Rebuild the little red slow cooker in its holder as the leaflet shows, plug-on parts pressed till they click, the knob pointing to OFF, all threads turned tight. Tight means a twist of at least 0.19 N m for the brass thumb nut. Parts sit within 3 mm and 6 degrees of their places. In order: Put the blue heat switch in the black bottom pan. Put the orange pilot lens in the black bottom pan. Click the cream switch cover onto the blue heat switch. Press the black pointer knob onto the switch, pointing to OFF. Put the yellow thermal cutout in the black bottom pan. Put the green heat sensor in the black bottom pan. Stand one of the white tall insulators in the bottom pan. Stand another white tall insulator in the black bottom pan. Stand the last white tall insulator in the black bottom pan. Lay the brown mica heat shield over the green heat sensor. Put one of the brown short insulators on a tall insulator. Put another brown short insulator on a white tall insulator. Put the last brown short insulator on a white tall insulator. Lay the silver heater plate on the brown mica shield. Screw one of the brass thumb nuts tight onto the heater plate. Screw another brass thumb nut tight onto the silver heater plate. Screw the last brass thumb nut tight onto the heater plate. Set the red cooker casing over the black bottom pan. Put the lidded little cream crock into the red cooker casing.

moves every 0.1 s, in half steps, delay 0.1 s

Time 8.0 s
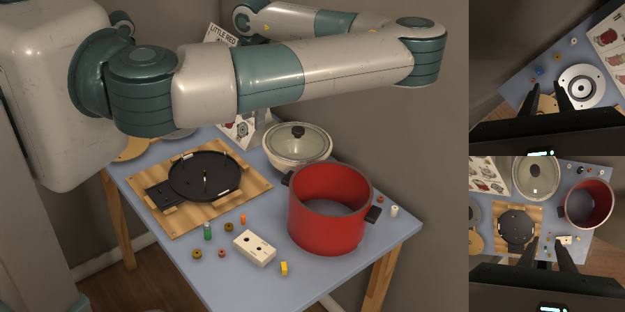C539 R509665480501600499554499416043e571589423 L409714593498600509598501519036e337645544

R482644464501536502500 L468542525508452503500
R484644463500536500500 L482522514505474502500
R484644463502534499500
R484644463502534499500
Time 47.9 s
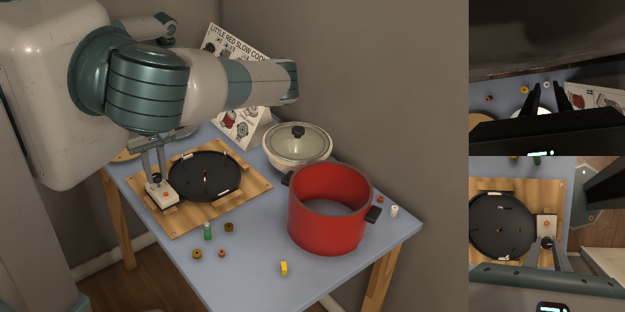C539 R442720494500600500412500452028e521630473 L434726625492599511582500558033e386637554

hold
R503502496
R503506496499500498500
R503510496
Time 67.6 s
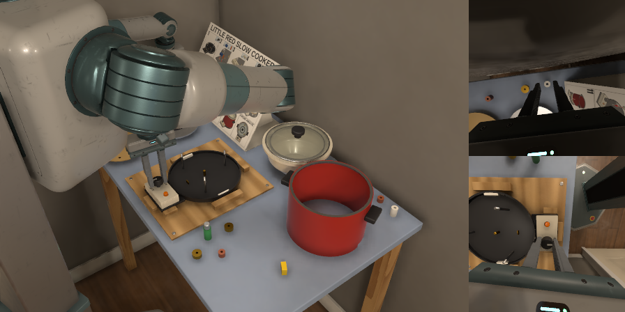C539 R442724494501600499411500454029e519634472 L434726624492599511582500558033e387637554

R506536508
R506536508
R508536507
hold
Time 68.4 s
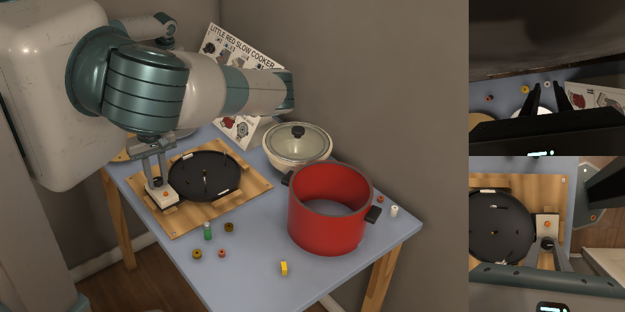C539 R442727495501600500411500454029e519635472 L433726625492599511582500558033e387637554

R507504505
R507500505
R502496499
R502494499
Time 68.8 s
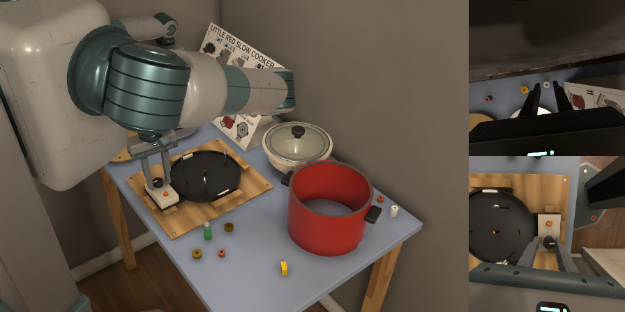C539 R442727496501600499411500454042e519635472 L434726625492599511582500558033e386637554

R503490496
R501486493
R501486493
hold
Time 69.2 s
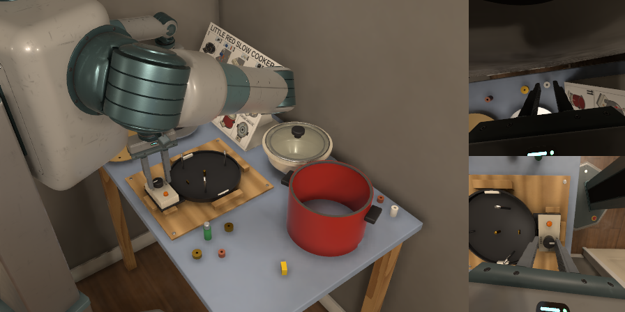C539 R443726496502600500411501454042e519635472 L433726625492599511582500558033e386637554

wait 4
R501500497
R503500496
hold
R503500496
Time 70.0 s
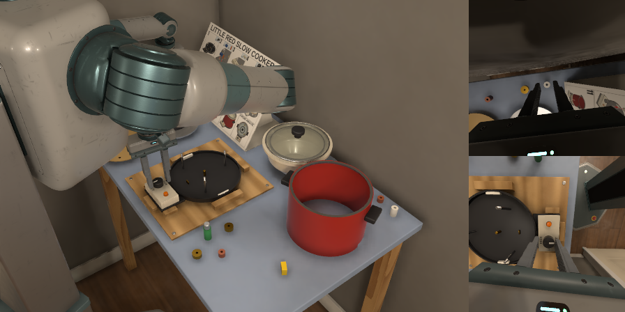C539 R443725495502600500411502454042e520634472 L434726625492599511582500558033e386637554

hold
hold
R496498493501500502500
R495498489500498504500
hold
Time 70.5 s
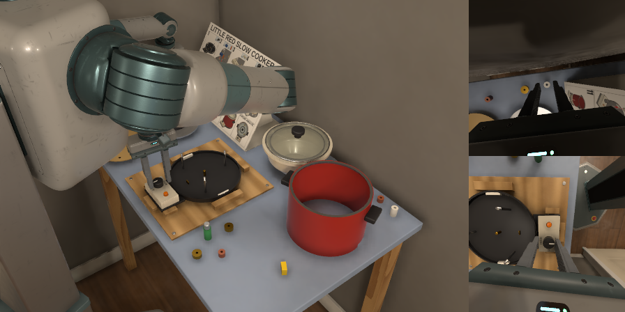C539 R443725495501600500411501454042e520634472 L434726625492599511582500558033e386637554

hold
hold
hold
R499498498500500500460
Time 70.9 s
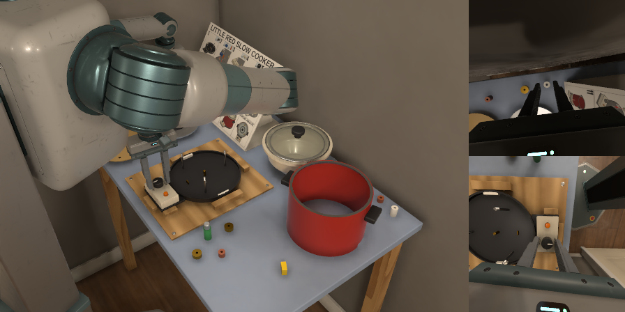C539 R442725494500600500412500453042e521635471 L434726625492599511582500558033e386637554

R501498497500500500460
R501498497500500500471
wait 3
R501500497
R501504497
R501508497
R501512497
R501516497
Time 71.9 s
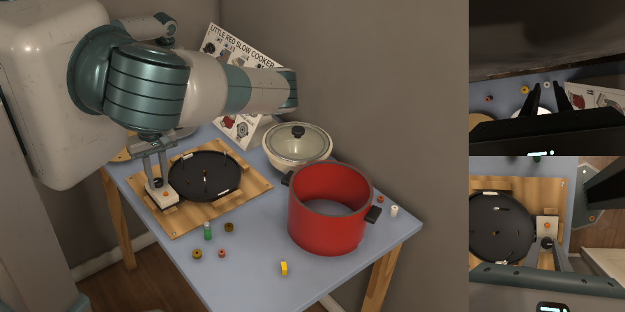C539 R442725494500600500412500453028e521635471 L434726625492599511582500558033e386637554

R501520497
R501522497
R501520497
hold
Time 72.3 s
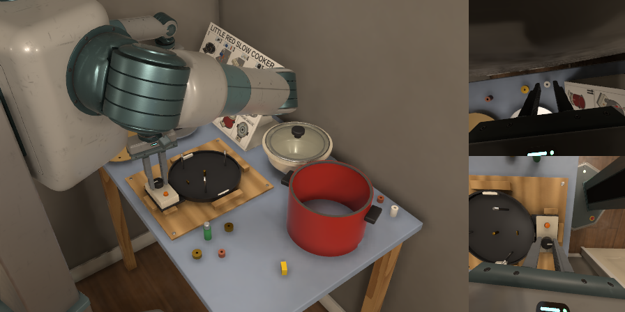C539 R442725494500600500412500453028e520635471 L434726625492599511582500558033e386637554

R501500497
hold
hold
hold
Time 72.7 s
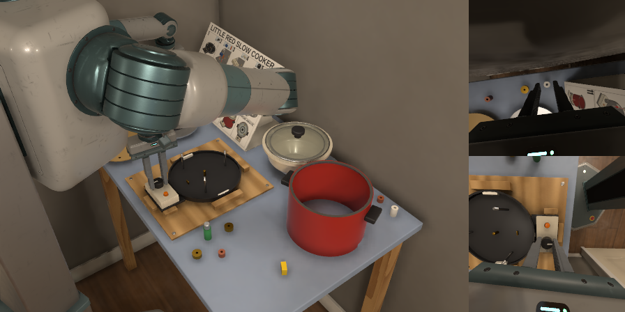C539 R442725494500600500412500453028e521635471 L434726625492599511582500558033e386637554

hold
hold
R501500497500500500511
hold
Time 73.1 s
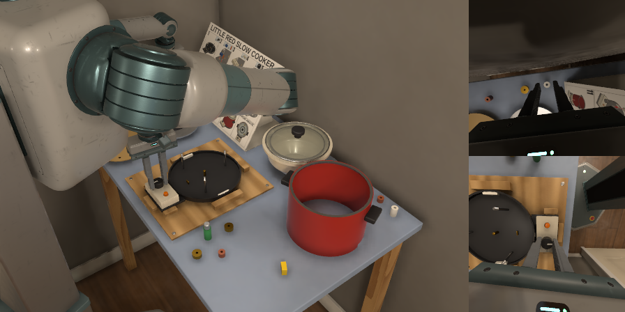C539 R442725494500600500412500453028e521635471 L434726625492599511582500558033e386637554

hold
hold
R501482497
R502452495
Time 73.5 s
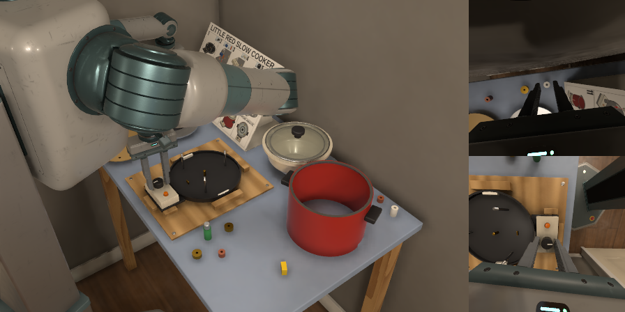C539 R442725494500600500412500453039e521635471 L434726625492599511582500558033e386637554

R515430486500502500500
R535424471500506500500
R564442449500510500500
R588470430500512500500
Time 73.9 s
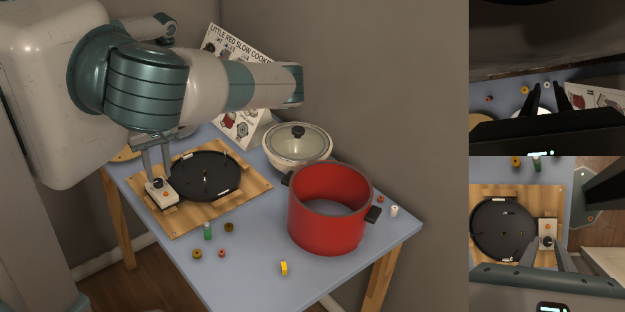C539 R445716492500600500411500454039e524631471 L433726625492599511582500558033e386637554

R607496414500516500487e601488417
R614512406500516500500e605492402
R617518404500518500500e603492389
R617522404499518498500e601490381
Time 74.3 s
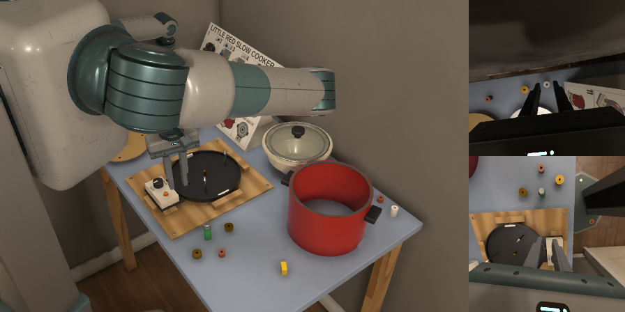C539 R461715479499600500408500462026e539628460 L434726625492599511582500558033e386637554

R617522404499518498500
R617522404500518500500
R619520403500518500500e587476354
R619520403500516500500e579468352
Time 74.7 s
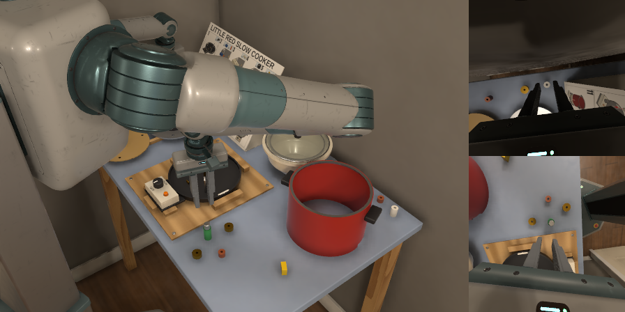C539 R479718465500600500404500471026e554627440 L434726625492599511581500558033e386637554

R619520403499516498500e569464350
R618522406499516498500e560460346
R617522404500518500500e549456342
R617522404500518500500e541450344
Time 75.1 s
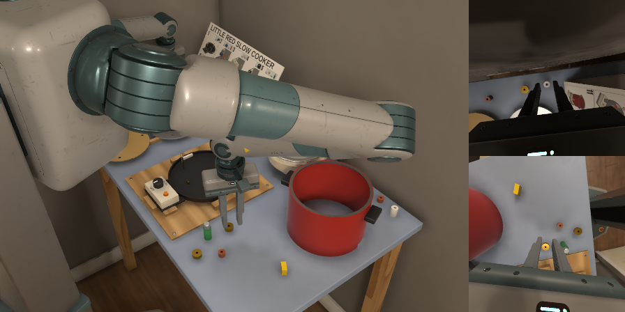C539 R498722451500600500402500479026e566622416 L434726625492599511582500558033e386637554

R617520404500518500500
R618520406500518500500
R608518413500516500500
R595516422499514498500
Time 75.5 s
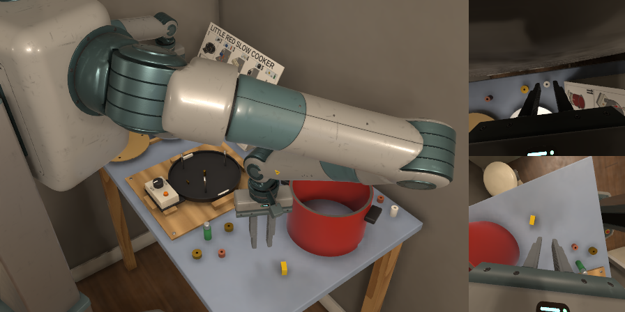C539 R516725436499600500401499489026e571615391 L434726625492599511582500558033e386637554

R569512442499510498500e496478410
R541506466e496490444
R519502484
hold
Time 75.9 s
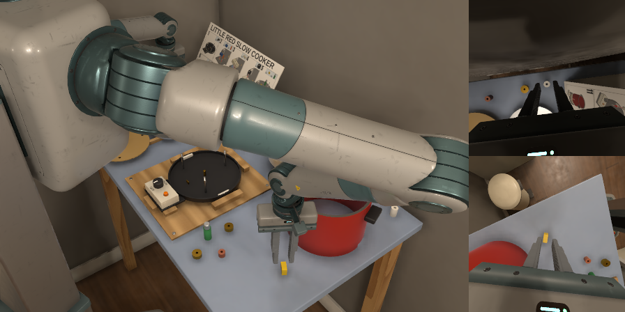C539 R527727427500600500400500494026e571610375 L434726625492599511581500558033e386637554

hold
hold
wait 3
R496498500
hold
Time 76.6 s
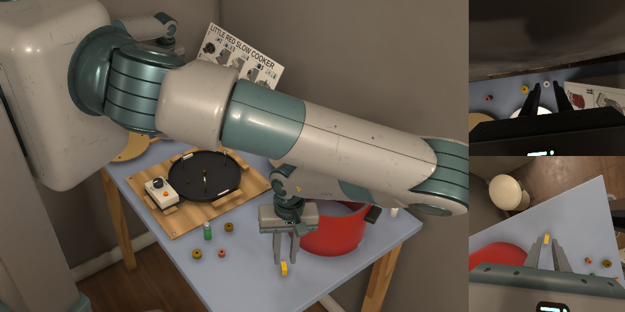C539 R528727427500600500400500495026e571610373 L434726625492599511582500558033e386637554

hold
hold
hold
R498518501500502500500
R501536502
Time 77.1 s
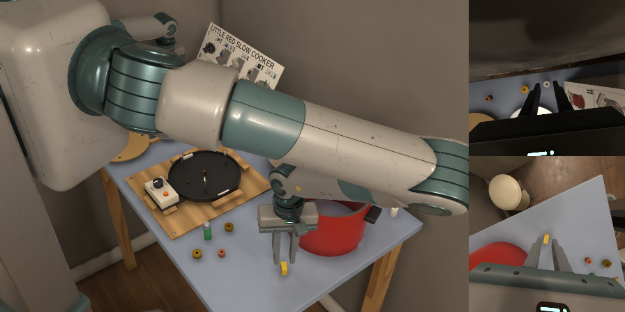C539 R527727427500600500400500495026e571610374 L434726625492599511582500558033e386637554

R501548502
R501548502
R500534500
R497520499
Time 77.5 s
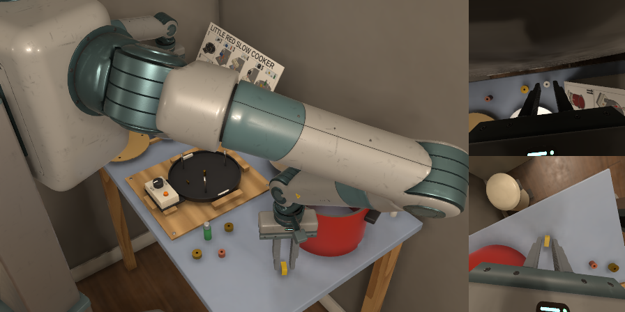C539 R528733427500600500400500495026e570614376 L434726625492599511582500558033e386637554

R497508499
hold
hold
R499500498500500500473
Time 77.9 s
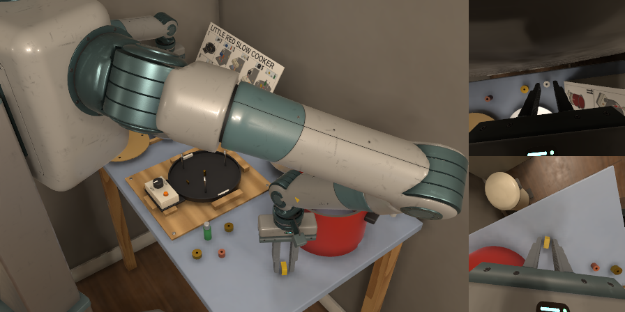C539 R528736428500600500400500495026e570616377 L434726625492599511582500558033e386637554

hold
hold
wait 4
R494470505
R487442514500498500500e509474504
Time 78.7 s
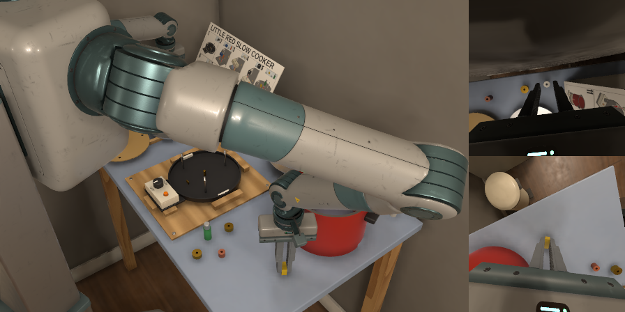C539 R528736428500600500400500495012e570616377 L434726625492599511582500558033e386637554

R465424538500492500500e511476530
R443424560500486500500e511488566
R422438585500480500500e505512606
R411454599500478500500e499524633
